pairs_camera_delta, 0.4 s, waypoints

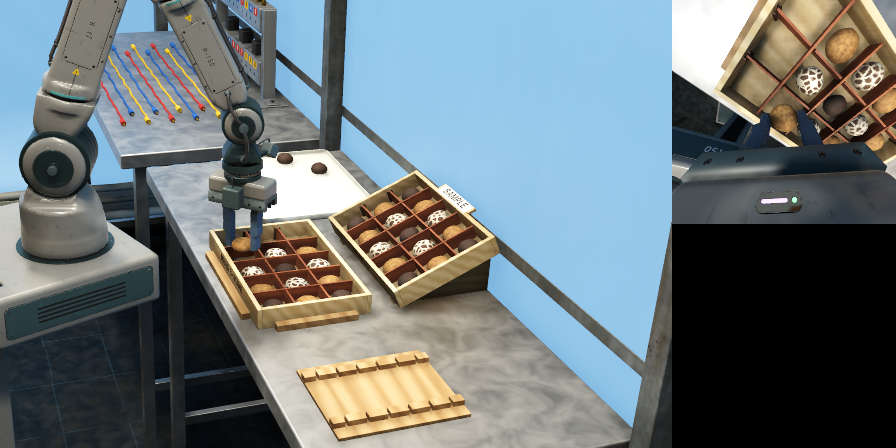R -164 29 1850, -3 91 41, 91 19 -36, 39. Base. Camera 1706, 4 -91 -41

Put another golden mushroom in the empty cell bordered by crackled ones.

position x=+0 y=+4 z=+4 grip=-1 | base forward=+0 left=+0 turn_left=+0.0
